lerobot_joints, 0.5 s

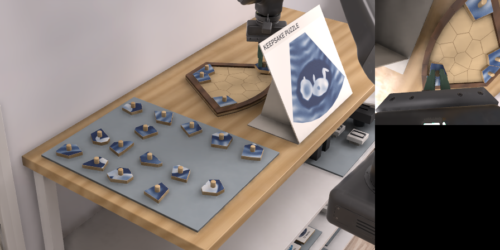R joints 21 59 63 0 58 31, 618 -285 65, 0 0 -100, 79 61 0, 11. Torso joints 456. Base. Camera -273 1090 874, 55 -64 -53, -76 -65 1
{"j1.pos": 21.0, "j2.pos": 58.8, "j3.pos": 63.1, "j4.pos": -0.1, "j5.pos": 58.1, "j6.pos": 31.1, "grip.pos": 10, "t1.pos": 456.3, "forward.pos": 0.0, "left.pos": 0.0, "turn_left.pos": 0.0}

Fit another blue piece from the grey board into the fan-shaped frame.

{"j1.pos": 22.3, "j2.pos": 59.8, "j3.pos": 62.2, "j4.pos": -0.1, "j5.pos": 58.2, "j6.pos": 31.1, "grip.pos": 0, "t1.pos": 456.3, "forward.pos": 0.1, "left.pos": -0.1, "turn_left.pos": 0.0}
